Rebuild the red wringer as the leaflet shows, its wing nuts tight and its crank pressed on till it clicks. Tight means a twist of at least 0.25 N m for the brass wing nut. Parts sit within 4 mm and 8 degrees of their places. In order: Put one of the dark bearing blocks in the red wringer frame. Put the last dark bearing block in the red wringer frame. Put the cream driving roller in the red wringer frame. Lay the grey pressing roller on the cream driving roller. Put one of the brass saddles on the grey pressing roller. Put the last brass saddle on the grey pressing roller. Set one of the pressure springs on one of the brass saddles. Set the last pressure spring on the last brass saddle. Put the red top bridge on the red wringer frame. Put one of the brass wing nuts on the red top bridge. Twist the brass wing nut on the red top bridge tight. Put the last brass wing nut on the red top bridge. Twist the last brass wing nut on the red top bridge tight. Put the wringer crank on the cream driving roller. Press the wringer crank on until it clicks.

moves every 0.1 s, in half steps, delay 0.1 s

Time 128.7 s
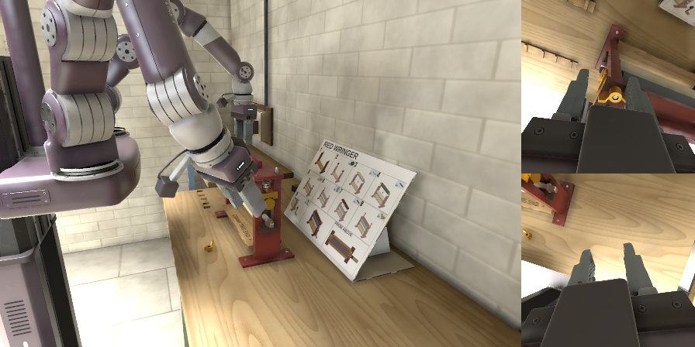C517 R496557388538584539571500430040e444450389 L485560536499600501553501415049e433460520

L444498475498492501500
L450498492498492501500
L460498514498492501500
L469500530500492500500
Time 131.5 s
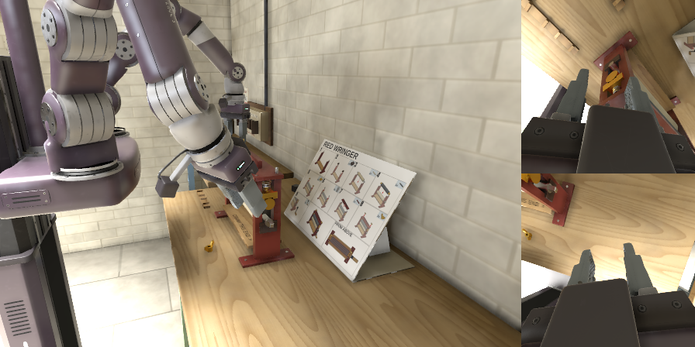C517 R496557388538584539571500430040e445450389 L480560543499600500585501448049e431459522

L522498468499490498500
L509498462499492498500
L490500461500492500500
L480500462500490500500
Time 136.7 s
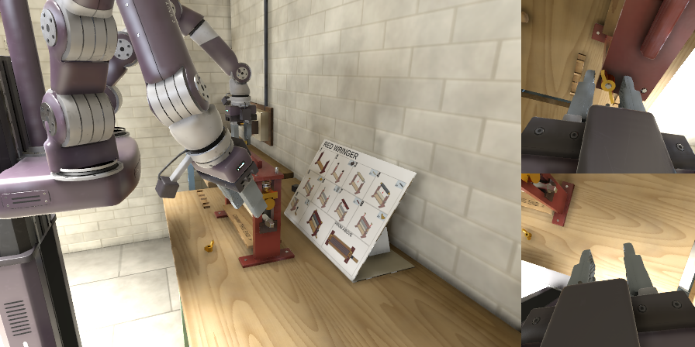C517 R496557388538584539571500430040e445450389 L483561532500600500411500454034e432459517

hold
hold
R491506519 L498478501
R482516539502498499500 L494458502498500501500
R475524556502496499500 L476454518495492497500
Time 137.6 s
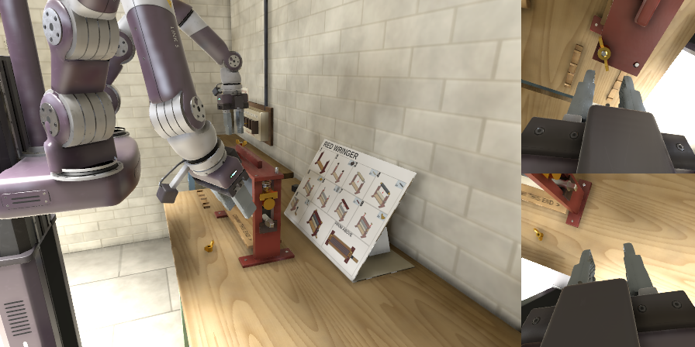C517 R489566406534584543576503435040e451453394 L474552539505600493418500443034e420452521

R461552585500482513500 L449502540486468489500
R458554584496480516500 L451504540486468488500
R458554584491480519500 L455504537488470487500
R459552579483482520500 L455504537488470487500
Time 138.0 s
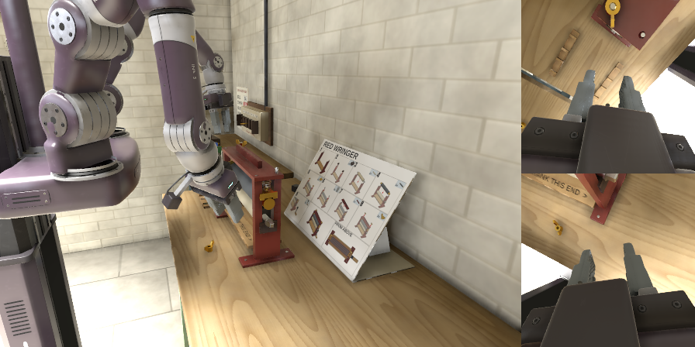C517 R482578424519587545583510446040e460460404 L464552548516598485433500426034e412449526

R460552577479484519500 L457504536490470486500
R462552574474486516500 L455504539492468486500
R464552569468488512500 L455504539492468486500
R466552567466488506500 L453504539491470484500
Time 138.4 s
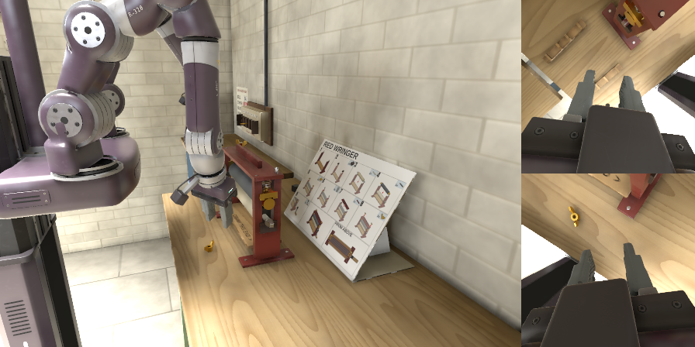C517 R474590441502595530588512453040e466466426 L455554555531594483452500412034e405449530

R466552569468490503500 L452504542493470483500
R468550568473492500500 L447506545495470483500
R473548564479492498500 L444506548497470484500
R479544554485494498500 L442506549498474486500
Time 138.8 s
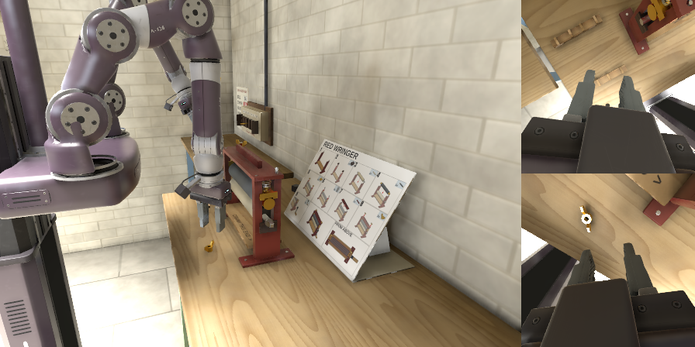C517 R468601455499600507590504458040e461476450 L444555565546588487473500404034e398450535

R482540545491496497500 L444506548498480488500
R488534531 L449508540498486494500
R493526519499500498500 L457506532499492498500
R496514507500500500500 L475502514
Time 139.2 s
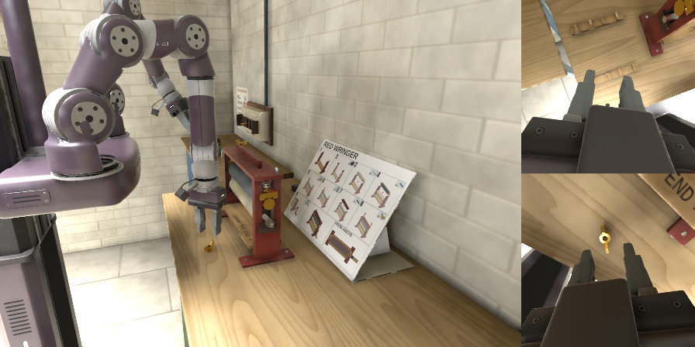C517 R464610464500600500591500460040e457483458 L433557575554584492486499401034e392452541

hold
L499498498
hold
hold
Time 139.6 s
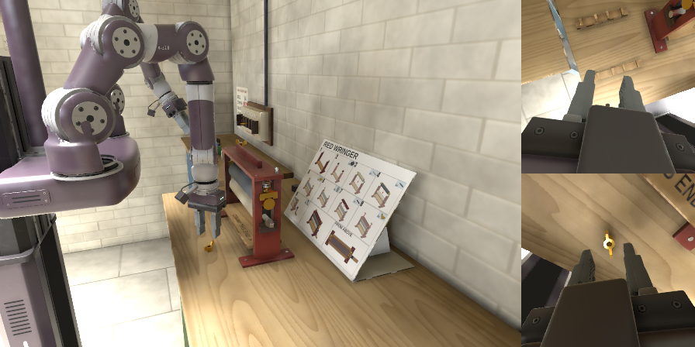C517 R464611465500600500592500460040e457484459 L431557576554584492487500401034e391452541

R499498498
L499498496
L500496494
hold
hold
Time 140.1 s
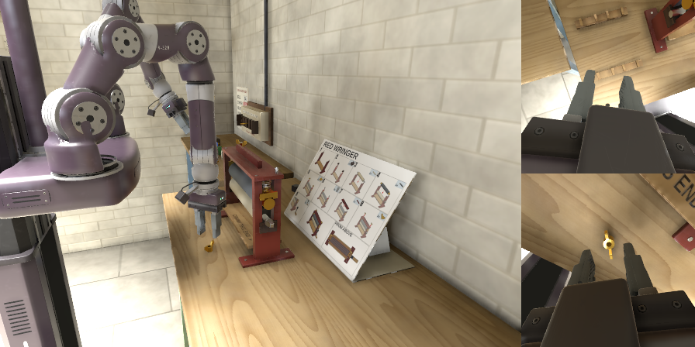C517 R464611465500600500592500460040e457484459 L431557576554584492487500401034e391452541

hold
R499516496
R498532494 L499498498
R498536492
R498530494500498500500
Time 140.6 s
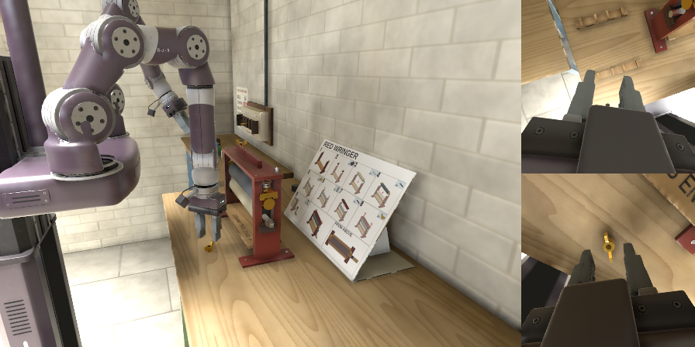C517 R464615465500600500592500460040e457489458 L431557576554584492487500401034e391452541

R499526496
R499522498
R500514500
R499510498
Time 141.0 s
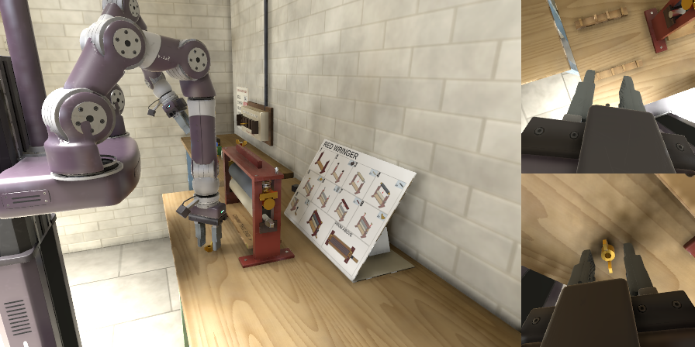C517 R464621464500600500592500460040e457494459 L431557576554584492487500401034e391452541

R499506498
hold
R499498498
hold
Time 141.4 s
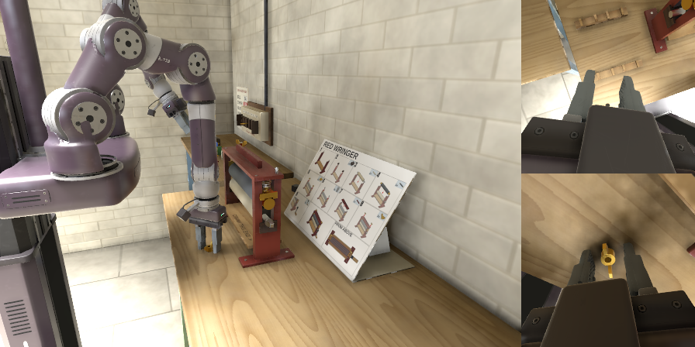C517 R464622464500600500592500461040e457495458 L431557576554584492487500401034e391452541

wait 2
R501498496
hold
R501500496
R499500496
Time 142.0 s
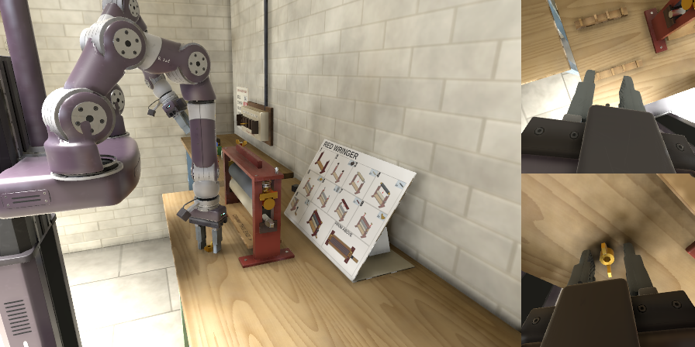C517 R464622464500600500592500461040e458495458 L431557576554584492487500401034e391452541

hold
hold
R499498498500500500468
hold
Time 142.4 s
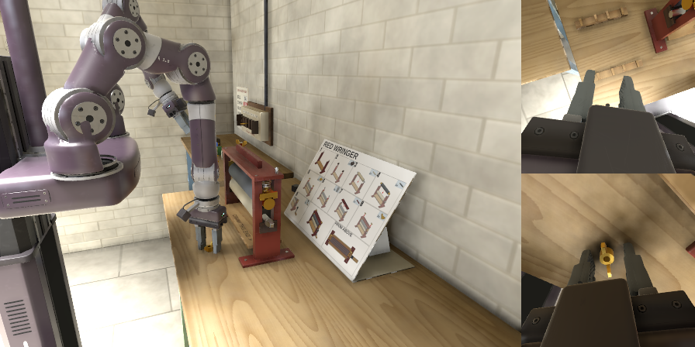C517 R464622464500600500592500461040e457495458 L431557576554584492487500401034e391452541

hold
hold
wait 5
R501498498
R501492498
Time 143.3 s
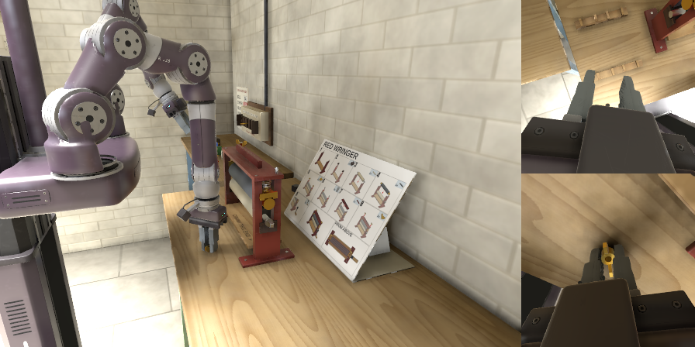C517 R464622464500600500592500461017e458495458 L431557576554584492487500401034e391452541

R500472494
R498450492
R497430490
R497416490
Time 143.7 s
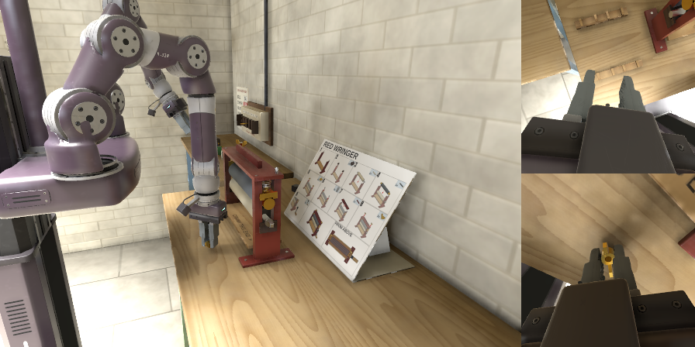C517 R464615463500600500592500461017e457486457 L431557576554584492487500401034e391452541

R498404488
R499400484
R504400480e483404465
R510404478498500501500e462418444
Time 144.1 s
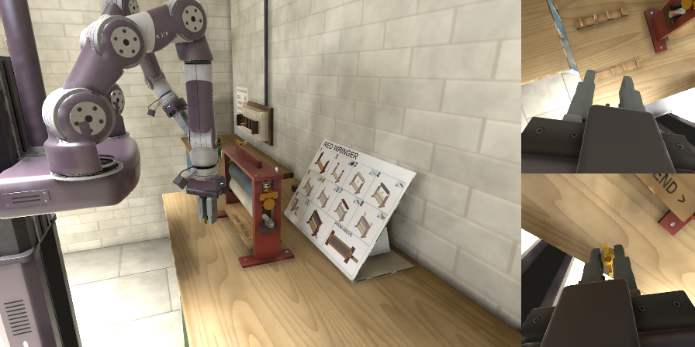C517 R465594461501600500592499461017e456466454 L431557576554584492487500401034e391452541

R519388480e446414424
R524390482498504501500
R535412479487512491500
R548426479479520485500
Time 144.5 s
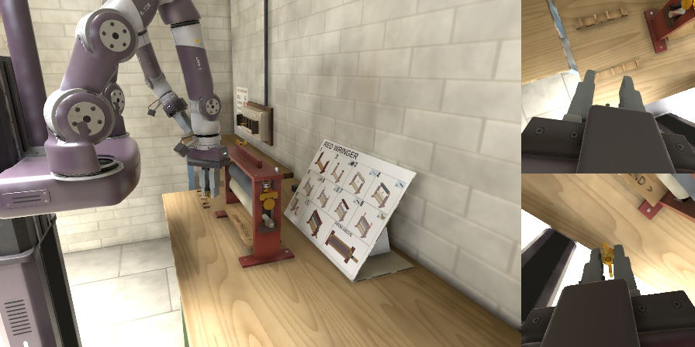C517 R470574457502600499591498458017e445451440 L431557576554584492487500401034e391452541

R555436481476524484500
R560442484481528485500
R564448485486532488500
R569454487493532492500
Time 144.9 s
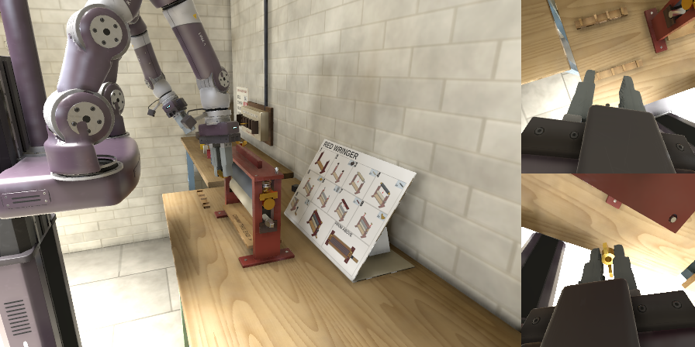C517 R481560454510598483581482444017e442449437 L431557576554584492487499401034e391452541

R573462493505532496500
R574470496515532502500
R573478501521528506500
R570486504521522508500
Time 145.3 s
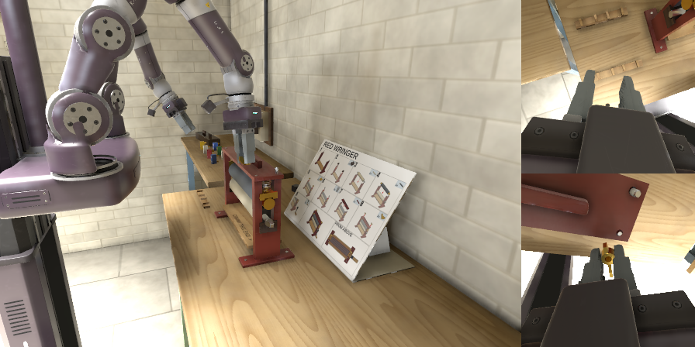C517 R496553453506599487565486426017e449450434 L431557576554584492487500401034e391452541

R566492505518516505500
R556500506515512502500
R541508504509508502500
R525510501504504501500
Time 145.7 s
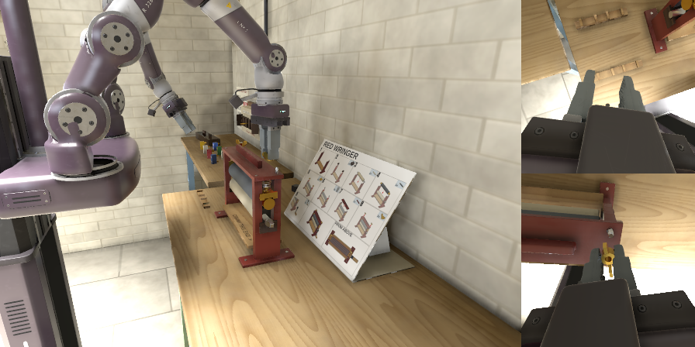C517 R510552454500600499557499418017e458455433 L431557576554584492487500401034e391452541

hold
hold
R498498499
hold
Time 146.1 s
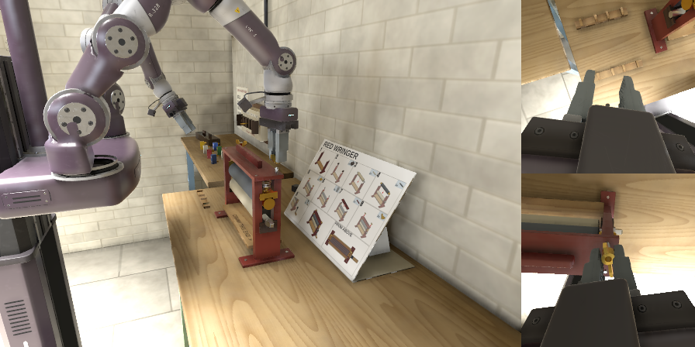C517 R512554454500600500556500417017e459456433 L431557576554584492487500401034e391452541

R497500497
R494506495501498498500
R492510494501496498500
R493510496
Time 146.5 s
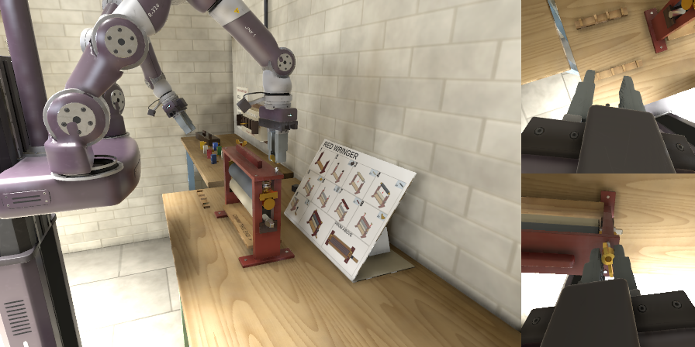C517 R511555454501600500557500418017e459456433 L431557576554584492487500401034e391452541

R497508497
R499508498
R499508498
R498510499
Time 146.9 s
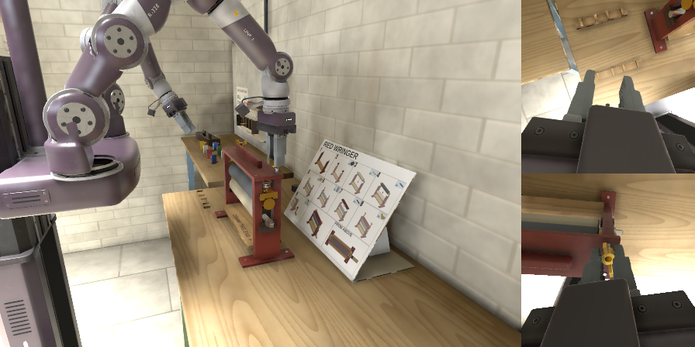C517 R511557454501600500558500418017e459457434 L431557576554584492487500401034e391452541

R497512497
R499510496
R499506496500512500500
R499502496500540500500
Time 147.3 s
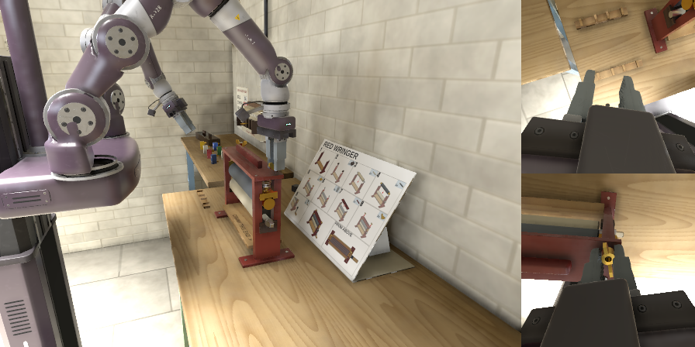C517 R511559454501600500557500418017e460457434 L431557576554584492487500401034e391452541

R497500497500570500500
R499498496502592499500
R499498496502604499500
R498498494502602499500
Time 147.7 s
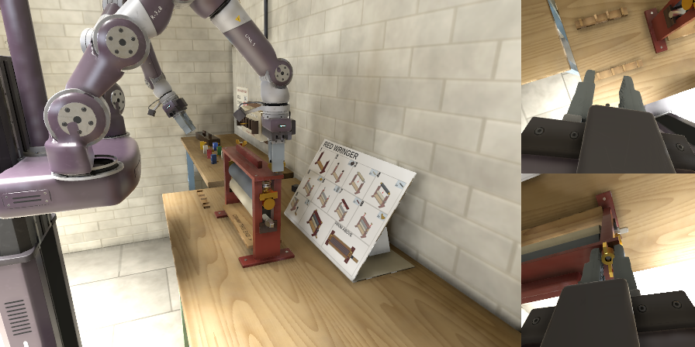C517 R511560455502600500505500400017e460458434 L431557576554584492487500401034e391452541

R498498494502584499500
R498498494502548499500
hold
hold
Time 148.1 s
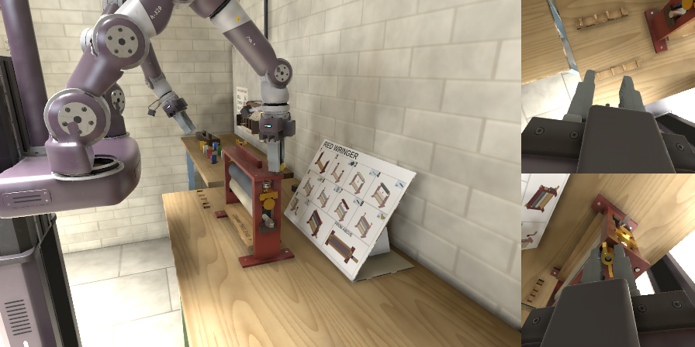C517 R511560455502600500458501409017e460457434 L431557576554584492487499401034e391452541

R495496489500502500533
R495494483501504502500
R508492479502500499500
R521496481500494500500
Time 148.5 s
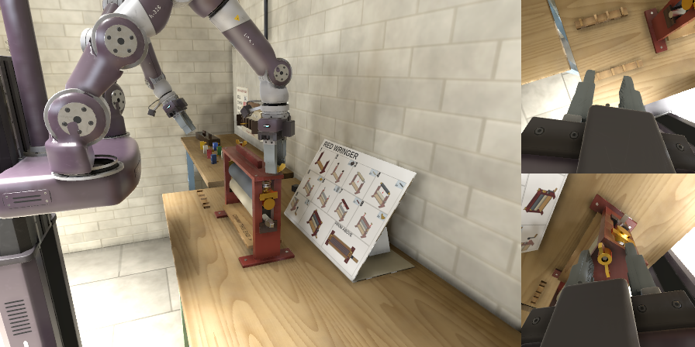C517 R511559452501600500456501410050e460457433 L431557576554584492487500401034e391452541

R527500477500492500500
R524500470500490500500
R507498460500490500500
R489498457499492498500
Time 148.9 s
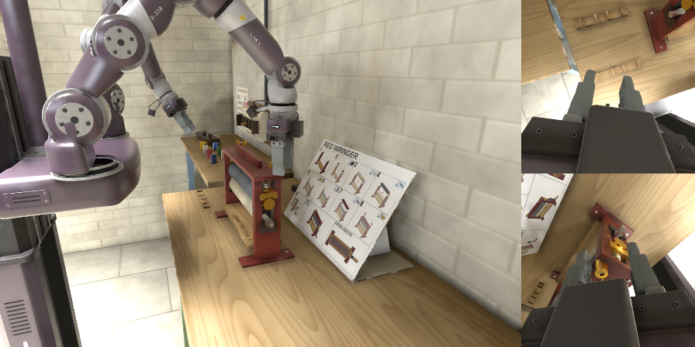C517 R516559447501600500462501408050e463458430 L432557576553584492487499401034e391452541

R474498468499492498500
R463498480500492500500
R451500496500492500500
R447500510498490501500
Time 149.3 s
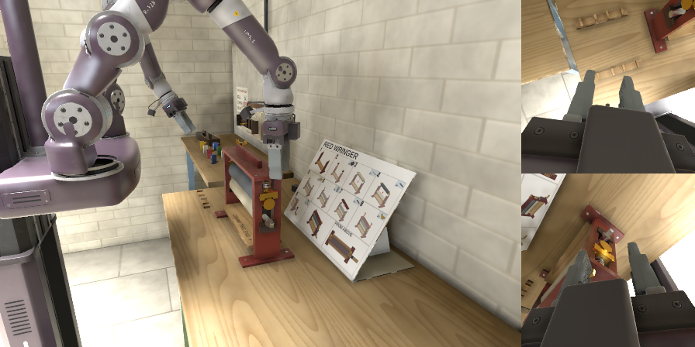C517 R511559442502600501467501406050e460455428 L431557576554584492487500401034e391452541

R452500521499490502500
R467498529501490502500
R488498535500492500500
R505498538500492500500
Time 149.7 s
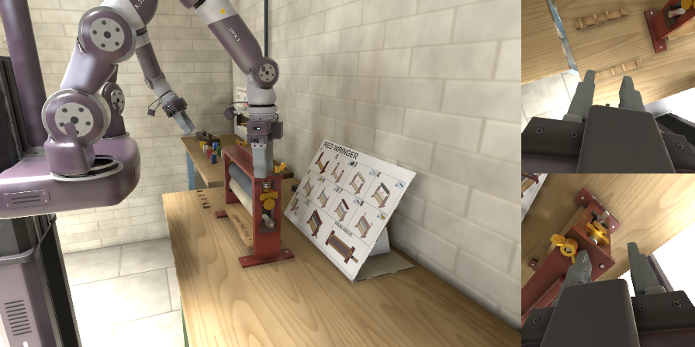C517 R502559447502600500474501404050e455453431 L431557576554584492487500401034e391452541

R522500531501492502500
R535500521502490499500
R550498506502490499500
R560498492502490499500
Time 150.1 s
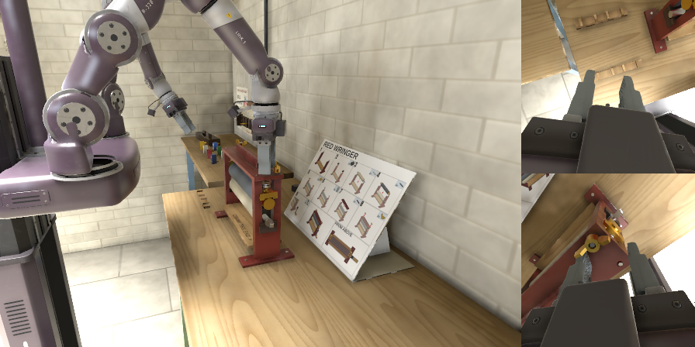C517 R507559453501600500480500402049e459457433 L431557576554584492487500401034e391452541

R556498479502492499500
R539500471499492498500
R518498461499492498500
R499498456499492498500
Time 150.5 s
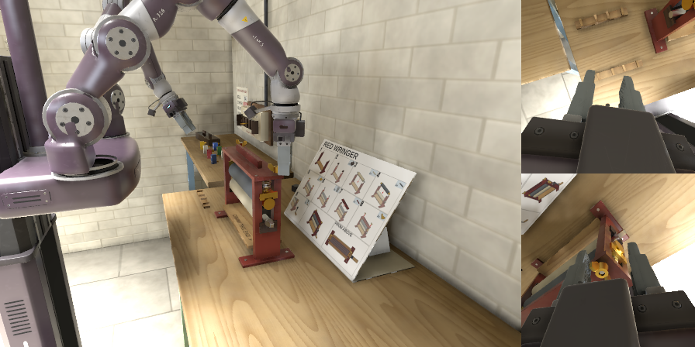C517 R518559449501600500486500401050e464459431 L432557576553584492487500401034e391452541

R482498462499492498500
R469498472500492500500
R454500485500492500500
R444500496500492500500
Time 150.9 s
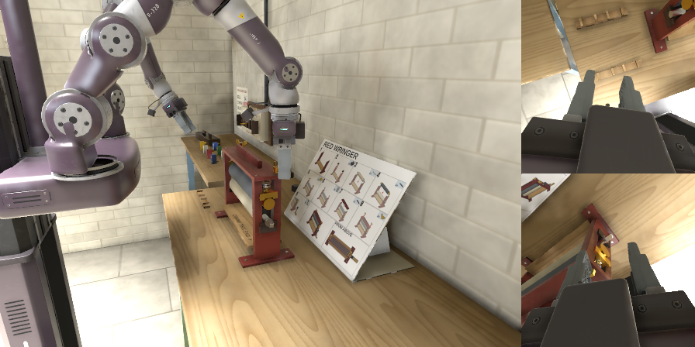C517 R513559442502600501492501400050e460456428 L431557576554584492487500401034e391452541

R446500508499490502500
R460498518499490502500
R480498531500490500500
R495500539500492500500
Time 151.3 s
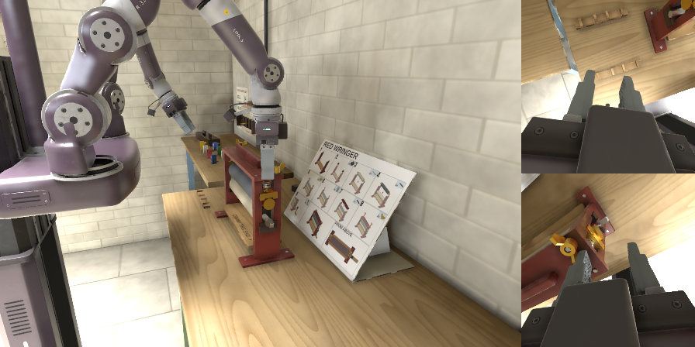C517 R504559445502600500499500400050e456454430 L431557576554584492487500401034e391452541

R513500536501492502500
R530498529501490502500
R545498518502490499500
R559498509501492498500
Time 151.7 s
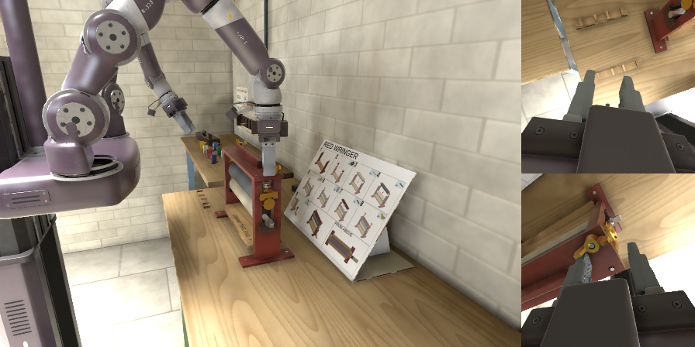C517 R508560452501600499505499400049e460457433 L431557576554584492487500401034e391452541

R558498497501492498500
R543500483502492499500
R526500467502492499500
R510498457499492498500
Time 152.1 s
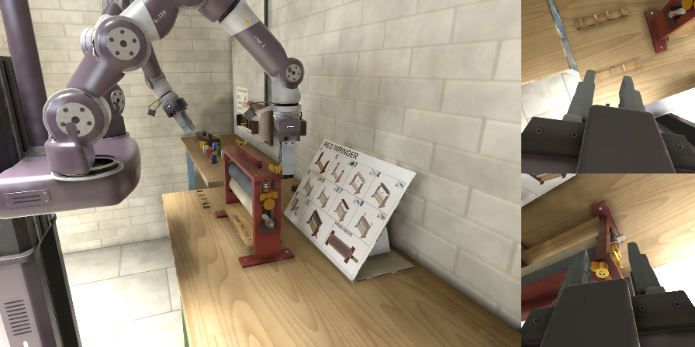C517 R519560451501600501512500401050e465461432 L432557576553584492487499401034e391452541

R494498458499492498500
R477498465500490500500
R458500473500490500500
R444500481498492501500
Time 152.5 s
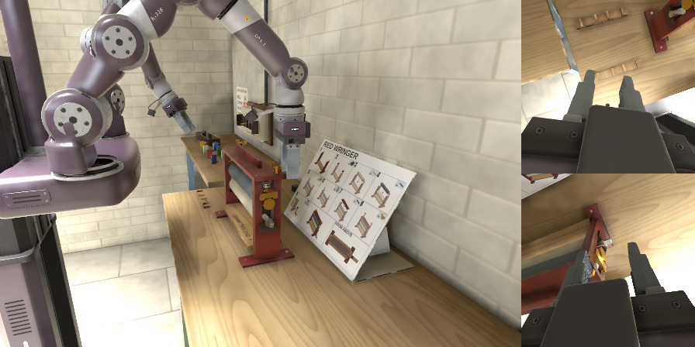C517 R517560443501600501518501402050e462458428 L431557576554584492487500401034e391452541

R446500493498492501500
R455498509500492500500
R470498526500490500500
R486500538501490502500
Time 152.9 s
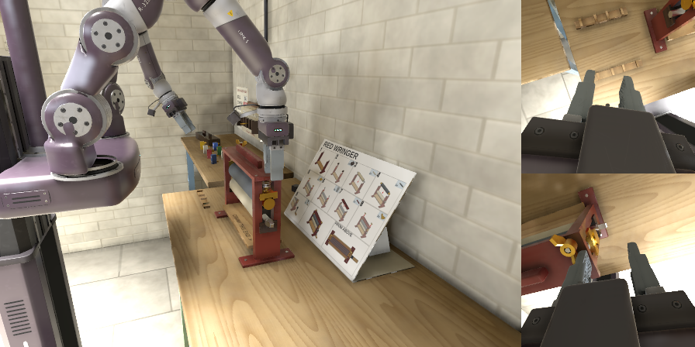C517 R508560443502600500523500403050e458454428 L431557576554584492487500401034e391452541

R503500539501492502500
R521498535500492500500
R540498530500490500500
R554498521502490499500
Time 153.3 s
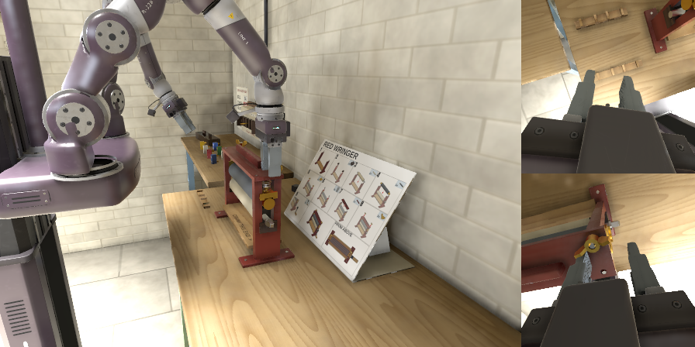C517 R509560451501600500530499405050e460457433 L431557576554584492487500401034e391452541

R555498509502492499500
R546500494502492499500
R532500476499492498500
R520498463499492498500
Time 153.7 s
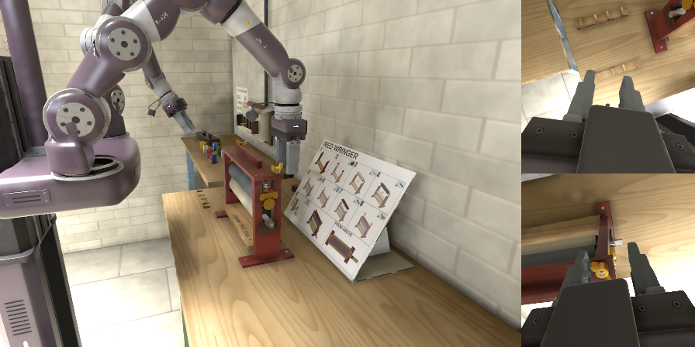C517 R520560452500600500537500407050e466462433 L432557576554584492487500401034e391452541

R502498460501492498500
R486498460499492498500
R466500462500492500500
R451500469500492500500
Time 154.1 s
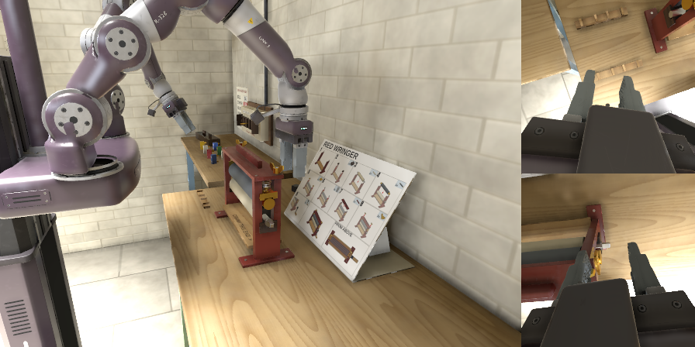C517 R519560445502600500542500409050e464459429 L431557576554584492487500401034e391452541

R448500480498490501500
R453498497498490501500
R465498517500492500500
R476500532501492502500
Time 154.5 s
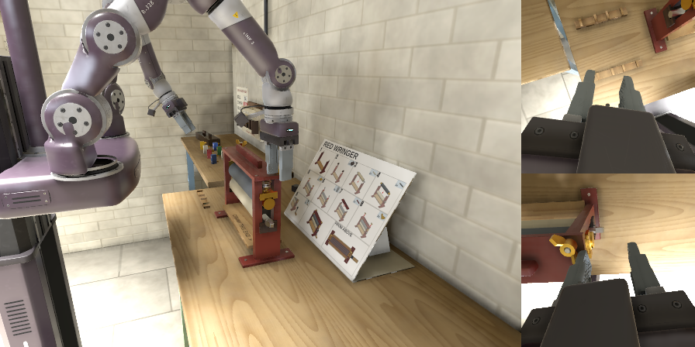C517 R510560443502600500548499412050e459455429 L431557576554584492487500401034e391452541

R493500538501490502500
R508498539501490502500
R524498530500492500500
R530498524500490500500
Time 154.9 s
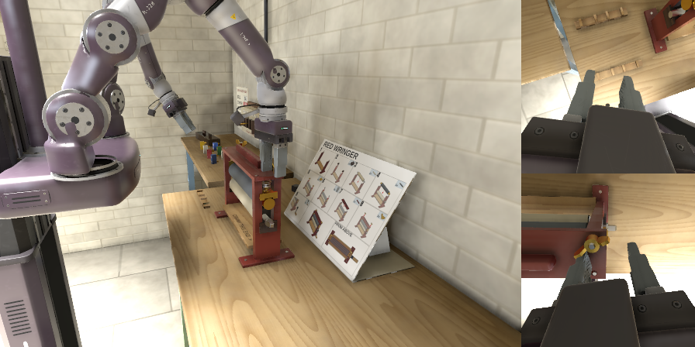C517 R510560450501600500554499416049e460458433 L431557576554584492487500401034e391452541

R515498521502480499500
R493500517502472499500
R486500508502478499500
hold
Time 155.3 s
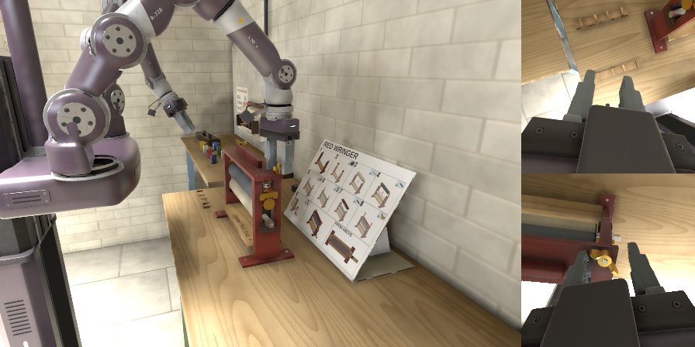C517 R512560455501600500566499425050e461459434 L432557576553584492487500401034e391452541

hold
R499498496
R499498498500500500460
R499498498500500500460
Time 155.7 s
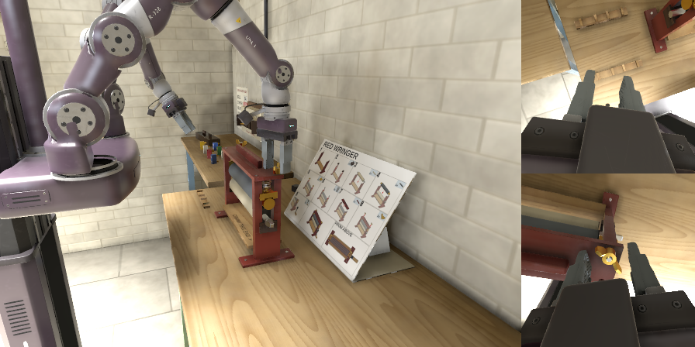C517 R511560455501600501567500426050e461458434 L431557576554584492487500401034e391452541

R497498497500500500461
hold
R498498499500508500500
R498500499500546500500
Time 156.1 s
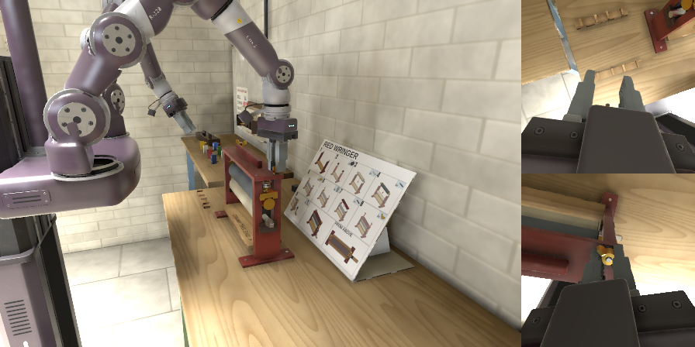C517 R511560455501600500567500426016e461458434 L431557576554584492487500401034e391452541

R498500499502586499500
R498500499502606499500
R498500499502608499500
R496500499502610501500
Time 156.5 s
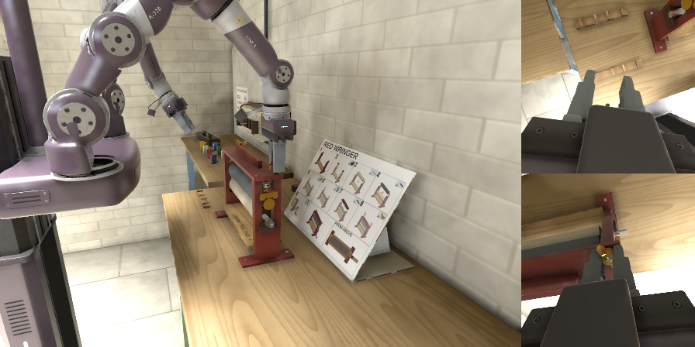C517 R512560455502600500512499401016e461458434 L431557576554584492487500401034e391452541

R496500499502602501500
R496500501502566501500
R496500501502528499500
hold
